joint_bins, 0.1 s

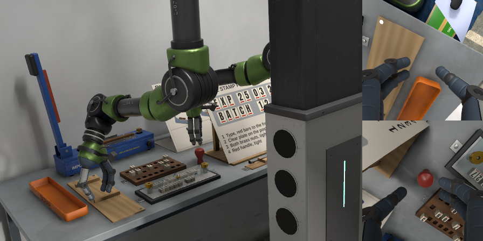R joints -27 8 73 -44 -74 -97, 503 -96 102, 0 -7 -100, -68 73 -6, 50, tips 0 -34 146, 12 33 147, -12 33 147. L joints 14 -7 88 -39 -88 -80, 371 363 88, -1 -1 -100, -35 94 0, 40, tips 0 29 146, 12 -27 146, -12 -28 147. Torso joints 841. Base. Camera -720 778 605, 80 -53 -28, -57 -82 -9

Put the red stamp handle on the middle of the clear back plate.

128 129 122 127 131 132 101 128 128 128 128 128 128 128 128 128 128 128 128 128 128 128 80 128 128 128 128 128 128 128 128 128 128 128 128 128
